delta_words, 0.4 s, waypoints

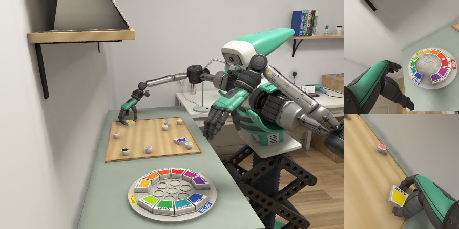R -269 543 1528, 0 100 -1, -85 0 -52, 56, tips 15 11 124, 24 82 126, 7 83 125, -10 40 66, -21 40 59. L 149 315 780, 0 100 0, 91 0 42, 96, tips 15 12 123, 21 -106 124, 4 -106 125, -13 -107 122, -28 -104 102. Base. Camera 570, -1 32 95, 100 2 0

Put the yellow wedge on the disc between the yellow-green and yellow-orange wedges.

R down 1 away 1 close 10t500505500i500495500m500495500r500500500l500500500 L right 0 B500500500
